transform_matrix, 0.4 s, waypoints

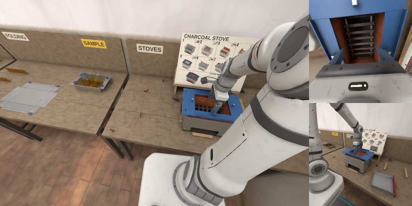R 410 -110 180, -1 0 -100, 100 -9 -1, 99. Base. Camera -1 157 674, 62 6 -78, 10 -100 0
matrix: 0.095 0.995 -0.010 0.410 0.996 -0.095 -0.002 -0.110 -0.003 -0.010 -1.000 0.180; gripper: 0.099
base: 0.000 0.000 0.000

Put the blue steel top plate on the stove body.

matrix: 0.095 0.995 -0.010 0.410 0.996 -0.095 -0.002 -0.108 -0.003 -0.010 -1.000 0.172; gripper: 0.110
